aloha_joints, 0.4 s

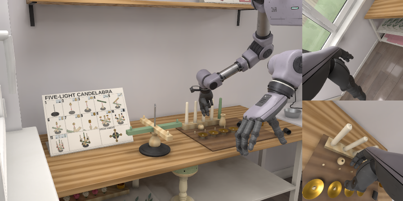R joints -30 33 92 13 -76 99, 151 -518 117, -20 31 -93, -13 -95 -29, 46, tips 15 16 124, 23 77 125, 5 77 125, -11 40 66, -27 38 59. L joints -22 10 132 0 -82 0, 317 326 303, -15 17 -97, -99 4 16, 96, tips 15 12 123, 26 -105 124, 5 -106 125, -16 -106 122, -40 -102 103. Torso joints 790. Base. Camera 735 995 618, -17 -95 -26, -98 17 0
[-0.385, 0.177, 2.307, 0.005, -1.431, 0.004, 1.00, 0.015, 0.012, 0.123, 0.026, -0.105, 0.124, 0.005, -0.106, 0.125, -0.016, -0.106, 0.122, -0.040, -0.102, 0.103, -0.531, 0.569, 1.599, 0.229, -1.330, 1.734, 0.48, 0.015, 0.016, 0.124, 0.023, 0.077, 0.125, 0.005, 0.077, 0.125, -0.011, 0.040, 0.066, -0.027, 0.038, 0.059, 0.790, 0.000, 0.000, 0.000]

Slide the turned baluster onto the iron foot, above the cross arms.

[-0.385, 0.175, 2.307, 0.003, -1.430, 0.002, 1.00, 0.015, 0.012, 0.123, 0.026, -0.105, 0.124, 0.005, -0.106, 0.125, -0.016, -0.106, 0.122, -0.040, -0.102, 0.103, -0.704, 0.605, 1.566, 0.156, -1.337, 2.336, 0.47, 0.015, 0.017, 0.124, 0.023, 0.077, 0.125, 0.005, 0.077, 0.125, -0.011, 0.040, 0.065, -0.027, 0.037, 0.059, 0.790, 0.000, 0.000, 0.000]
